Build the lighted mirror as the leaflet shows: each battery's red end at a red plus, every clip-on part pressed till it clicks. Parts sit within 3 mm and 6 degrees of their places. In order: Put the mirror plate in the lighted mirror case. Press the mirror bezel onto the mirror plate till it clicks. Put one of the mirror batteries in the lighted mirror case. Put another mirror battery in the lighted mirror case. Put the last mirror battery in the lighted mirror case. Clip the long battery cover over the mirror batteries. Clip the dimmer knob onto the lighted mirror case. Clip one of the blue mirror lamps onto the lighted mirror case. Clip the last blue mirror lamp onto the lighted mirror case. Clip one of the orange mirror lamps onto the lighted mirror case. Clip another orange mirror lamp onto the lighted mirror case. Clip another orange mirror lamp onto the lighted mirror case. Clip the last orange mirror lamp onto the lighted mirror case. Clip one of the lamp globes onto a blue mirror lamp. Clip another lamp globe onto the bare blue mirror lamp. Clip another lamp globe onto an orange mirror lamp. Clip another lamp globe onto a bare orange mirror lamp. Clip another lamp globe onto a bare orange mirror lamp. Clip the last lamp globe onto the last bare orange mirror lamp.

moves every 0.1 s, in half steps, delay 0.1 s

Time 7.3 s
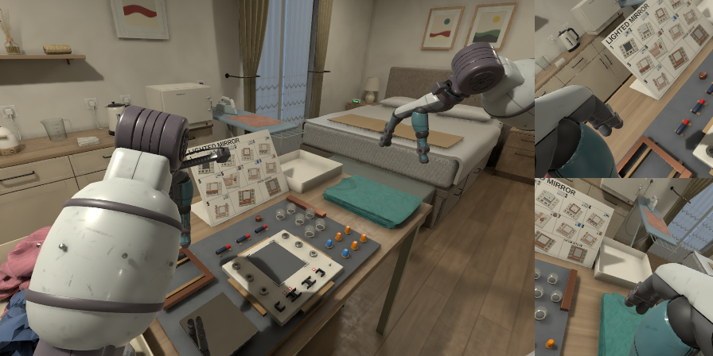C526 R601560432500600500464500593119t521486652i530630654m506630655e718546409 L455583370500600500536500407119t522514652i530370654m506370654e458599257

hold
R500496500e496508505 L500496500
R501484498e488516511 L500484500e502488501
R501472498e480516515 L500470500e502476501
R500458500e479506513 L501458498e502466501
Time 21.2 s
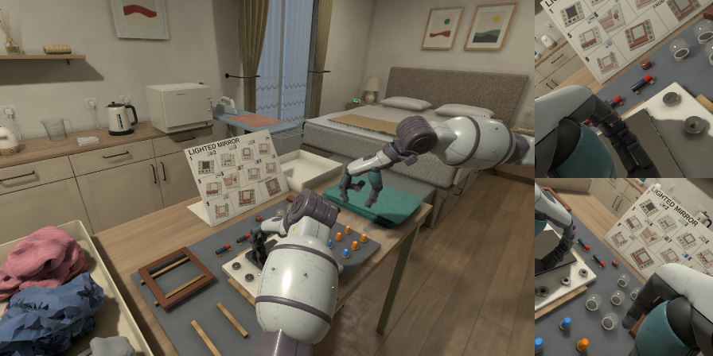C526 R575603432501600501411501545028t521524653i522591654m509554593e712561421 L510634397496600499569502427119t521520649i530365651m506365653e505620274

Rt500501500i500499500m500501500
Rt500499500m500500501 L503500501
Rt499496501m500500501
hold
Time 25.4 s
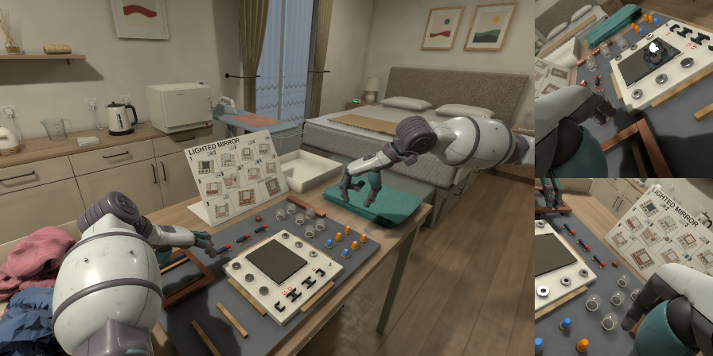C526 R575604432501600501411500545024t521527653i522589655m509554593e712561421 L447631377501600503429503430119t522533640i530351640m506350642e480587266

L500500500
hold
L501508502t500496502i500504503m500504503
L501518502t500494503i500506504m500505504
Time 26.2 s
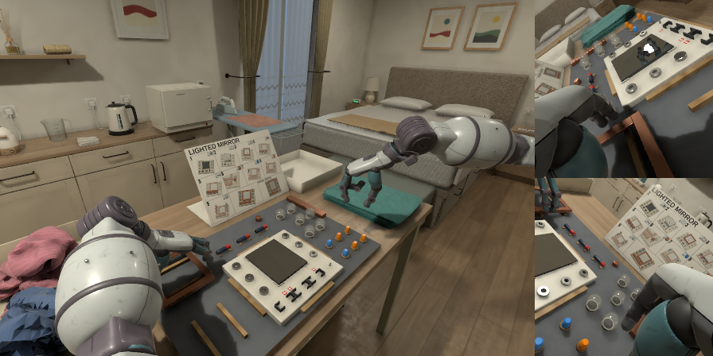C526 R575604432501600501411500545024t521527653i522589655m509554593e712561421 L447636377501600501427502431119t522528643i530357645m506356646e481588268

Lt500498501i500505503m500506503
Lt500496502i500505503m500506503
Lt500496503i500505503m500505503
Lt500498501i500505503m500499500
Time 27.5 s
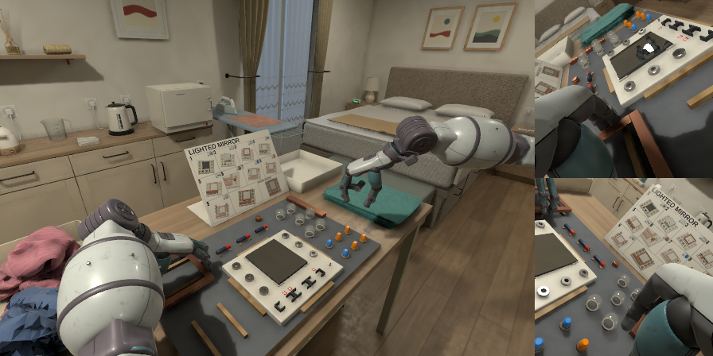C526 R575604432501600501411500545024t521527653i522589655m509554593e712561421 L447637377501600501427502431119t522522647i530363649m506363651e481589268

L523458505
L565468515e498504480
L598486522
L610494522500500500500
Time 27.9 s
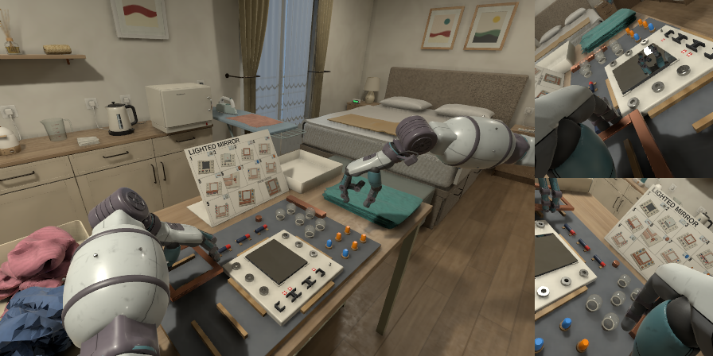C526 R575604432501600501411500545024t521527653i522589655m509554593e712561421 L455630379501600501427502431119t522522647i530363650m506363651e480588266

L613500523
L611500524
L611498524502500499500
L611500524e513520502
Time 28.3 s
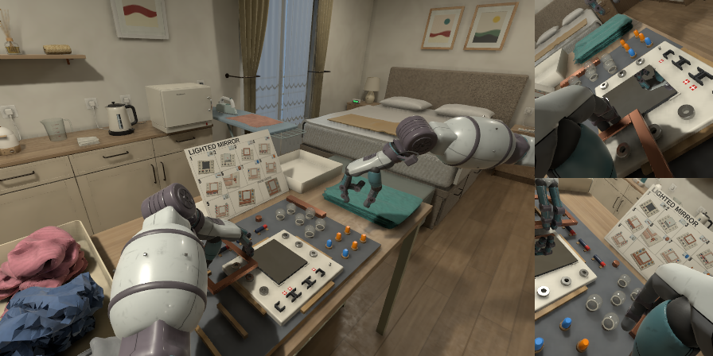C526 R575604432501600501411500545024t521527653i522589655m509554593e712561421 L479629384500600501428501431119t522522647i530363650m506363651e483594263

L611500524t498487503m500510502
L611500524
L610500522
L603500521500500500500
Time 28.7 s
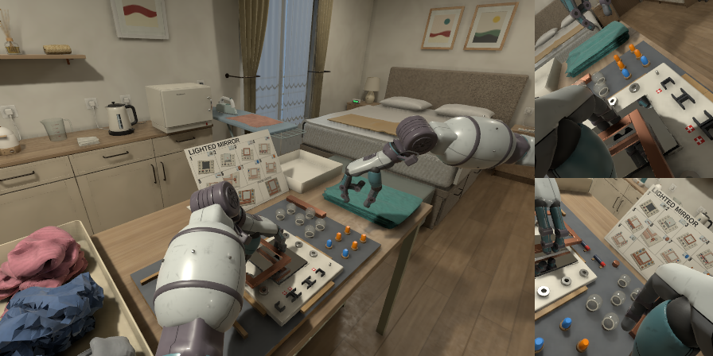C526 R575604432501600501411500545024t521527653i522589655m509554593e712560421 L502629389500600501428501431119t522522647i530363649m506363651e486599265

L579502519
L544514510
L513516502
L502510499
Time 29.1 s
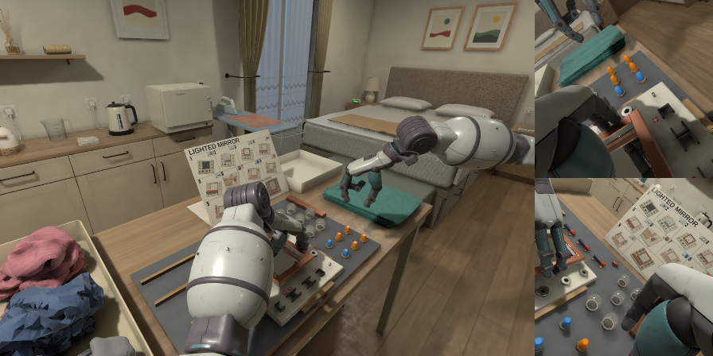C526 R575604432501600501411500545024t521527653i522589655m509554593e712560421 L516630392499600501428501431119t522522647i530363649m506363651e489602269

hold
L500500500
hold
hold
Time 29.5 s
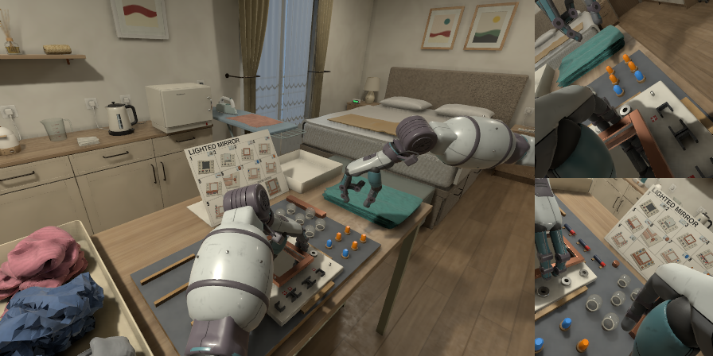C526 R575603432501600501411500545024t521527653i522589655m509554593e712560421 L516631392500600502428501431119t522522647i530363649m506363651e489603268

L501500502
L499500503
L499502503
L501506502
L502510499
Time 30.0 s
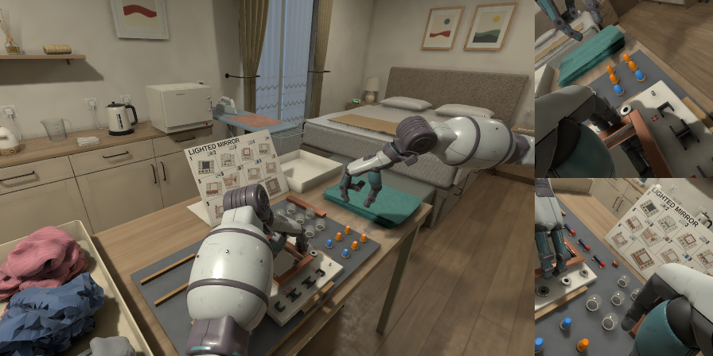C526 R575604432501600501411500545024t521527653i522589655m509554593e712560421 L516632393500600502428501431119t522522647i530363649m506363651e489603269

L500510500t498488503i500514505
L498508501
L500506500
L500504500
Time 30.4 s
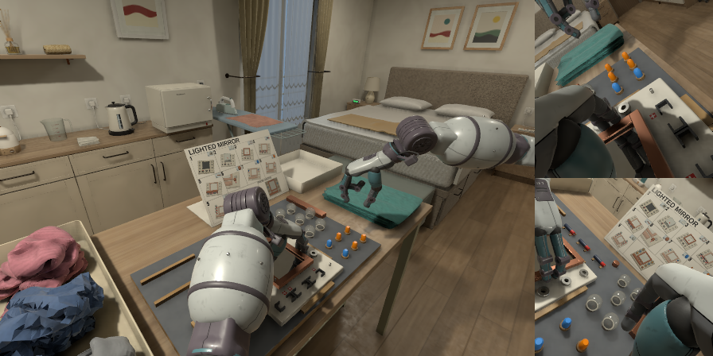C526 R575603432501600501411500545024t521527653i522589655m509554593e712560421 L516634392500600501428501431119t522522647i530363650m506363651e490604269

L500504500
hold
hold
L500500500
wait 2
Lt498489503
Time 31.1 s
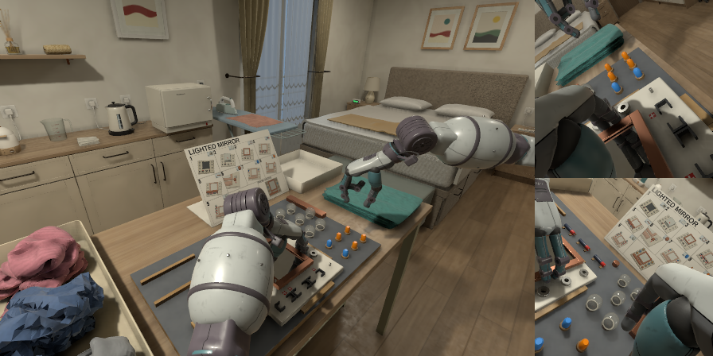C526 R575604432501600501411500545024t521527653i522589655m509554593e712560421 L516634392500600502428501431119t522522647i530363650m506363651e490604268

L500500500
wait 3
L500502500t499492502i499509503m500507502
L501504502t500498501i500503501m500502501
Lt500501500i500499500m500499500
Lt500501499m500499499
Lt500501499i500499499
Lt500501499m500499499
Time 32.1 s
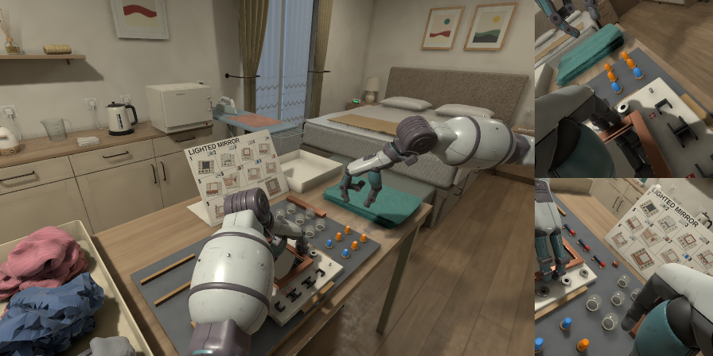C526 R575603432501600501411500545024t521527653i522589655m509554593e712560421 L516634393500600502428501431119t522524647i530362650m506362651e490604268

Lt502503497i500497497m500497497
L498496501t499504497i500494495m500495496
L494480506t496503498i500496497
L486466512t498500500
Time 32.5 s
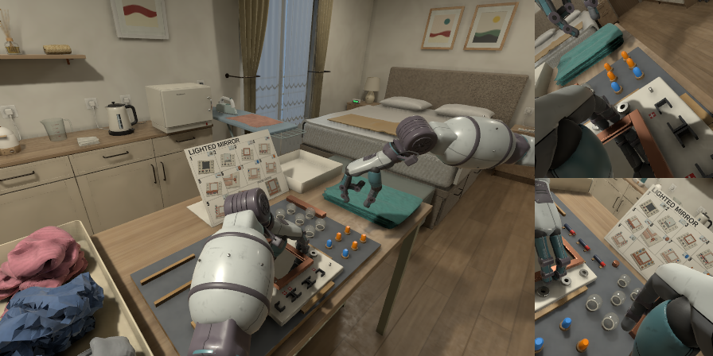C526 R575604432501600501411500545024t521527653i522589655m509554593e712560421 L516634393500600502428501431119t523527644i530360647m506359648e490604269

L476470522t501498501
L468484529t502498501
L477494521
L491498509
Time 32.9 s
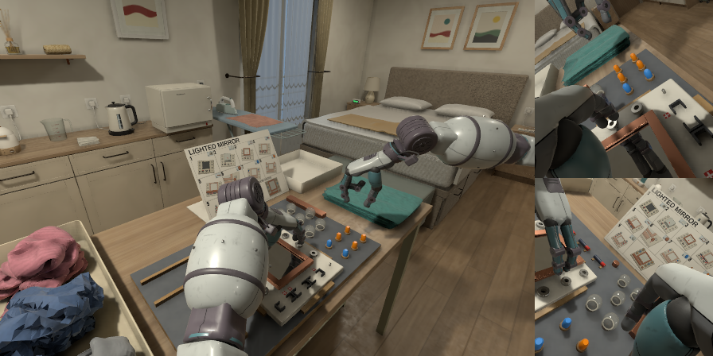C526 R575603432501600501411500545024t521527653i522589655m509554593e712560421 L511629397500600502428501431119t522527644i530357645m506357647e489601273

hold
L500500500500502500500
L500500500
L500500500500500500500
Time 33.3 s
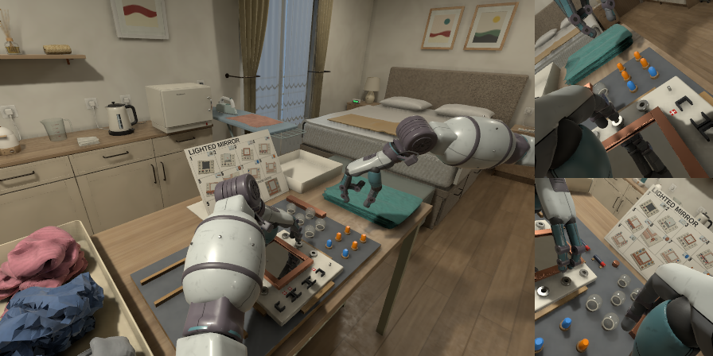C526 R575603432501600501411500545024t521527653i522589655m509554593e712560421 L510629398500600501427501431119t521527644i530357646m506357647e489600275

Lt500499501i500502501m500502501
Lt500495503i500505504m500505504
L500502500t500492505i500508506m500509506
L501502502t500489506i500510506m500511506
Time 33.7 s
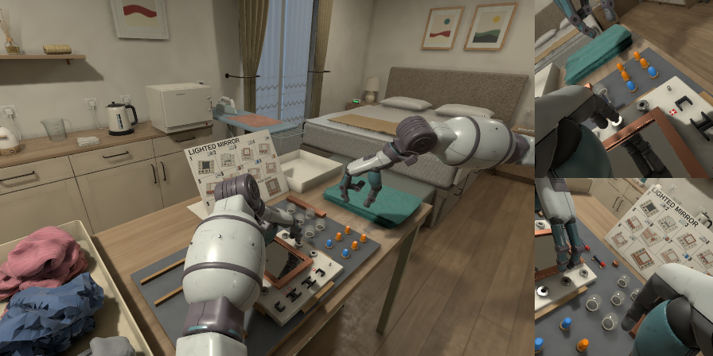C526 R575604432501600501411500545024t521527653i522589655m509554593e712560421 L510629398500600501427501431119t521526645i530358646m506358647e489600275

Li500509504m500511504
Li500508503m500505502
Lt500495502m500504501
Lm500503500
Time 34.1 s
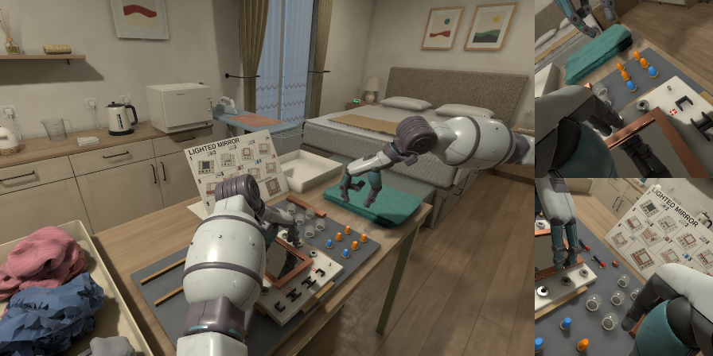C526 R575604432501600501411500545024t521527653i522589655m509554593e712560421 L510629398500600501427501431119t521515651i530370653m506371654e490600275

L500502500t500496501i500502501m500503500
Lt500499500i500503501m500501500
Lt500492502i500507502m500503501
Lt500499500i500501500m500500501
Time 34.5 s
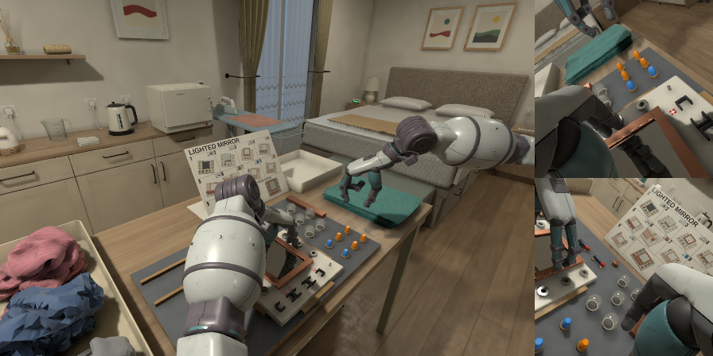C526 R575604432501600501411500545024t521527653i522589655m509554593e712560421 L510629398500600501427501431117t521511653i530373654m506373654e490600275

L500502500
L500508500
L500516500t500502500
L500520500m500500499
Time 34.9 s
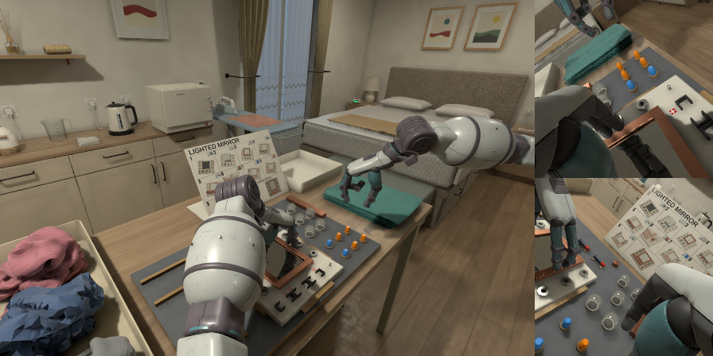C526 R575603432501600501411500545024t521527653i522589655m509554593e712560421 L510630398500600501427501431115t521509653i530375655m506374655e490600275

L499524498
L499528498
L499532498
L497532499
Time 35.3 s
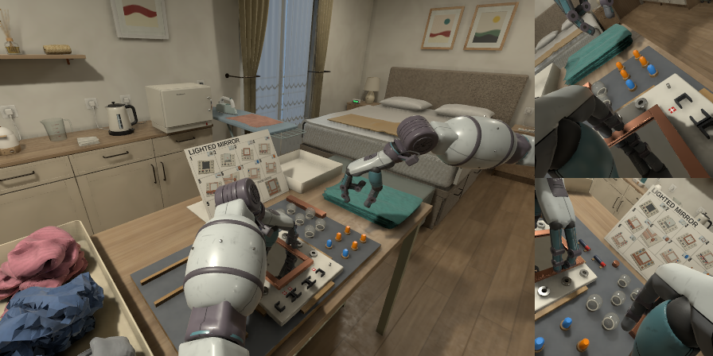C526 R575603432501600501411500545024t521527653i522589655m509554593e712560421 L510631398501600503427502431116t521510653i530374655m506374654e490601274

Lt501499500m499499502
hold
hold
R477508504500504500500t500503500i500498500 L500516500498500501500
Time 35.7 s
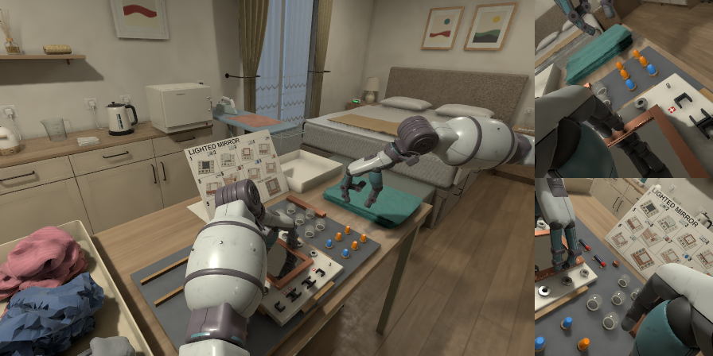C526 R575603432501600501411500545024t521527653i522589655m509554593e712561421 L511631398501600504428503431116t521511653i530374655m506374653e490602274

R455518504500508500500t500505499i500497499 L500500500t502500500i500498499m499497502
R424528507500512500500t501510499i501492499m500500497 L497482499498498501500i500498500m500496502
R406532512501516502500t500502500i500499500m499500500 L493462490498492501500m501495501
R397536511501516502500t500505499i500495499m500500499 L475454459498476501500m501500499
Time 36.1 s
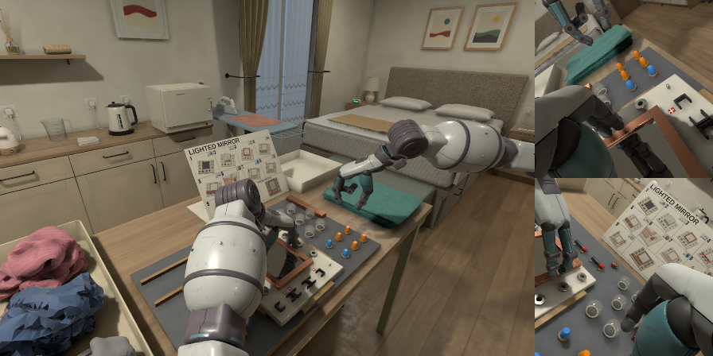C526 R569606432501600501412500548020t521530653i523586654m509554593e704565423 L511630398501600504428503431117t521511652i530374654m505373655e490602273

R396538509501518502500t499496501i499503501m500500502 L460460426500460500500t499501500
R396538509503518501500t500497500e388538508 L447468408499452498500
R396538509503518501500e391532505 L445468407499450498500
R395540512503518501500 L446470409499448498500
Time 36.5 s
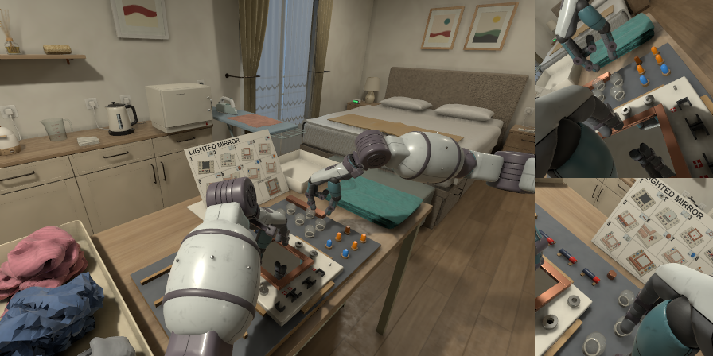C526 R545614435500600500420500560017t521532653i522585655m509554593e681575426 L503621385499600503447502415119t522512652i530372654m506372655e485600257

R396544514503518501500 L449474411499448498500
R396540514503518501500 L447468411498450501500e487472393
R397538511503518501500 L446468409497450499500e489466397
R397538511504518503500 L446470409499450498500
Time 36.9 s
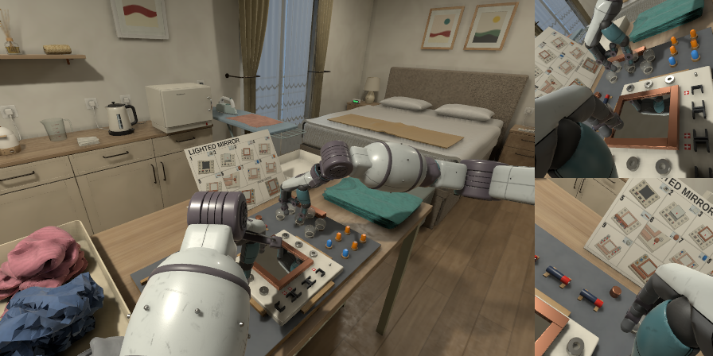C526 R523622438500600500428500570019t522530653i522586655m509554593e657581425 L492614366499600502482502402119t521512652i530372654m506372654e482596234

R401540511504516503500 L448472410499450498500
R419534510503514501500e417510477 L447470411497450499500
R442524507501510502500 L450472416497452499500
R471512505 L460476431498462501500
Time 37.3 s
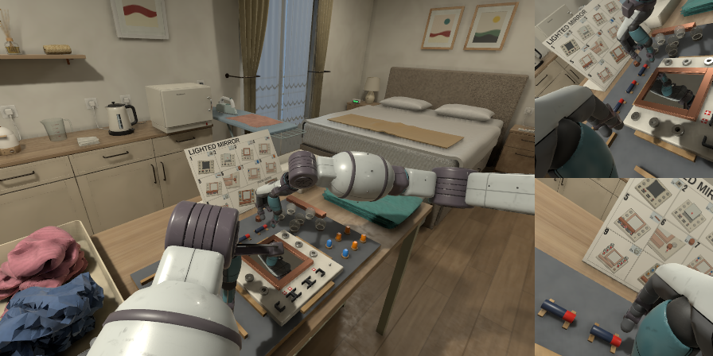C526 R503630440500600501437499577019t522530653i522586655m509554593e636585420 L480608347499600501519501402119t521512652i530372654m506372654e481589213

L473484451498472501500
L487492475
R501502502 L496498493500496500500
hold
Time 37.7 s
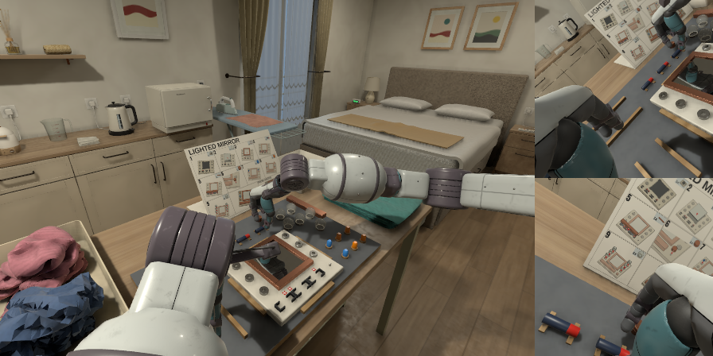C526 R500631441499600501438499579019t522530653i522586655m509554593e632585419 L474604336499600500539500408119t521512652i530372654m506372654e482583203

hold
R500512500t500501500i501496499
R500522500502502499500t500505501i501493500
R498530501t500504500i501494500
